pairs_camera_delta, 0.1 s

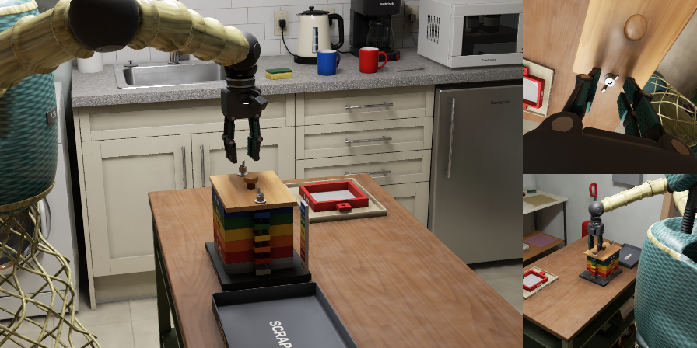R -43 -51 1816, 1 95 31, -94 12 -32, 40. Base. Camera 771, -2 -95 -32

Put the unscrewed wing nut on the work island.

position x=+0 y=+3 z=+1 rotation rx=+0.1 ry=+7.5 rz=+2.5 grip=-6
